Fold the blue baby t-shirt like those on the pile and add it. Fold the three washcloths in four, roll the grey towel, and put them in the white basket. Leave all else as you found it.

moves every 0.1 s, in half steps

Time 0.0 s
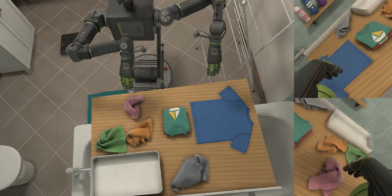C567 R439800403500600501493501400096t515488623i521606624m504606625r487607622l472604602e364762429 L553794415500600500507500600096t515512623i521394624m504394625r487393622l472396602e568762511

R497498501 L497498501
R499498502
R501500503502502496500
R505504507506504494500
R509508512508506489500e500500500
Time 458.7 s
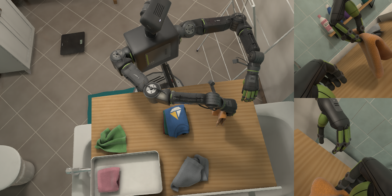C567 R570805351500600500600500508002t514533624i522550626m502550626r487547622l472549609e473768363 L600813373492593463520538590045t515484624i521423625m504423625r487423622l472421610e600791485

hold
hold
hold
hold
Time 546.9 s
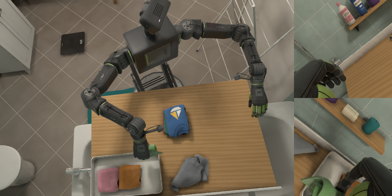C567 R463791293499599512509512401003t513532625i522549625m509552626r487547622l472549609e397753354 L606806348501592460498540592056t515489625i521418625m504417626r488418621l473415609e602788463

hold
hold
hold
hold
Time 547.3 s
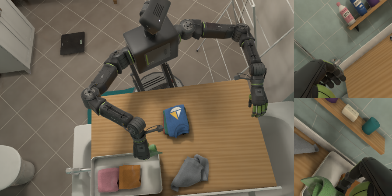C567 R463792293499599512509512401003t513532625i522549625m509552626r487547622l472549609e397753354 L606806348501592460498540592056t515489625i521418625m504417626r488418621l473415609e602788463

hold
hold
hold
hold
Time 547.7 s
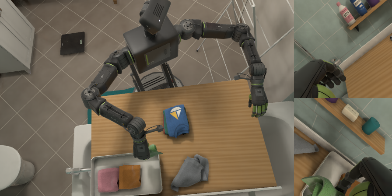C567 R463792293499599512509512401003t513532625i522549625m509552626r487547622l472549609e397753354 L606806348501592460498540592056t515489625i521418625m504417626r488418621l473415609e602788463

hold
hold
hold
hold
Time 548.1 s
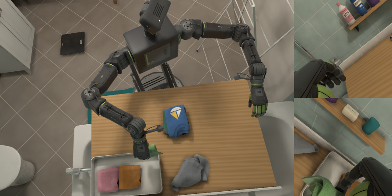C567 R463792293499599512509512401003t513532625i522549625m509552626r487547622l472549609e397753354 L606806348501592460498540592056t515489625i521418625m504417626r488418621l473415609e602788463

hold
R489510494
R480522487
R475526482503502499500
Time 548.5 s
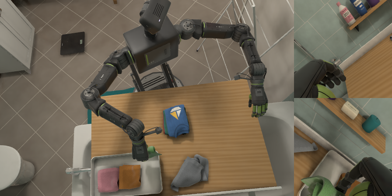C567 R460795291499599513509513401003t513532625i522549625m509552626r487547622l472549609e396754354 L606806348501592460498540592056t515489625i521418625m504417626r488418621l473415609e602788463

R476524480
R479526484e496508498
R482526488502500501500
R487522491
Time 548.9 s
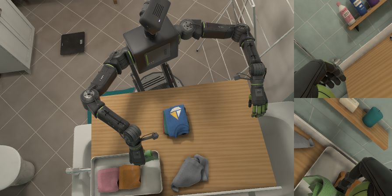C567 R456801287499599514508514401003t513532625i522549625m509552626r487547622l472549609e395756354 L606806348501592461498540592056t515489625i521418625m504417626r488418621l473415609e602788463

R491524495503500499500
R496526498
R497524501502502501500
R499522502502502501500
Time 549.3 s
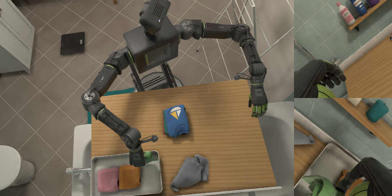C567 R455807286499599516508516402003t513532625i522549625m509552626r487547622l472549609e395759353 L606806348501592461498540592056t515489625i521418625m504417626r488418621l473415609e602788463

R499524502503500499500
R499524502504500500500
R500520500504500500500
R501520498504500500500
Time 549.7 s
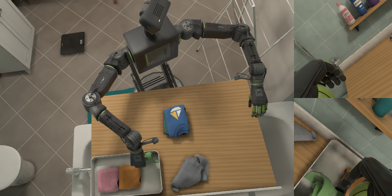C567 R456812286499598519508519402003t513532625i522549625m509552626r487547621l472549609e395761352 L606806348501592460498540592056t515489625i521418625m504417626r488418621l473415609e602788463

R500520500504500500500
R502520501504500500500
R502520501
R500510500502500501500r502496498
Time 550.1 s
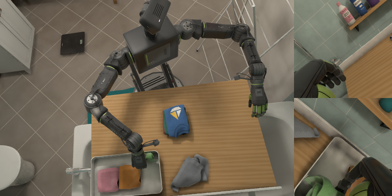C567 R456817286498598522508522403003t513532625i522549625m509551626r487547621l472549609e396764351 L606806348501592461498540592056t515489625i521418625m504417626r488418621l473415609e602788463

hold
hold
hold
hold
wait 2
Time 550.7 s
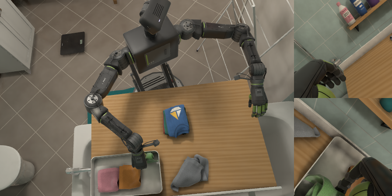C567 R456817286498598522508522403003t513532625i522549625m509551626r488547621l472549609e397764351 L606806348501592460498540592056t515489625i521418625m504417626r488418621l473415609e602788463

R498504495
R500508487503502499500
R502510483
R501510482502500501500e525500491
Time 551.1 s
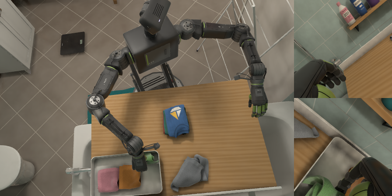C567 R457819283498597523508523403003t513532625i522549625m509551626r488547621l472549609e399765350 L606806348501592461498539592056t515489625i521418625m504417626r488418621l473415609e602788463

R501510482502500501500
R501508482503500499500
R501510482
R501512482
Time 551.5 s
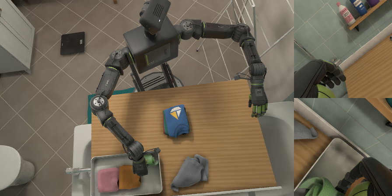C567 R457822278498597525508525404003t514532625i522549625m509551626r488547621l472549609e404766348 L606806348501592460498540592056t515489625i521418625m504417626r488418621l473415609e602788463

R501510482
R501512482
R501512482
R501512482
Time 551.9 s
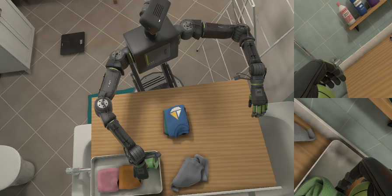C567 R458825274498597525508525404003t514532625i522549625m509551626r488547621l472549609e408768347 L606806348501592460498540592056t515489625i521418625m504417626r488418621l473415609e602788463

R501512482
R502512480
R501516482497500501500
R501516482493500501500
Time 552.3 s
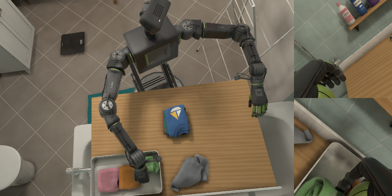C567 R458829269498597524509524403003t514532625i522549625m509551626r488547621l472549609e413771346 L606806348501592461498540592056t515489625i521418625m504417626r488418621l473415609e602788463

R499518481491502500500
R502518480494502499500
R502518480494500499500
R501518482493500501500
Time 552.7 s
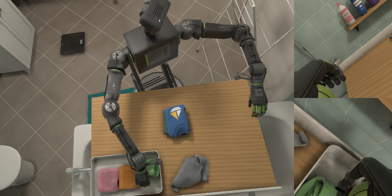C567 R459833264499598519508519402003t514532625i522549625m509552626r488547622l472549609e417774345 L606806348501592461498540592056t515489625i521418625m504417626r488418621l473415609e602788463

R499508490
R498502499498500499500
R499498502
hold
hold
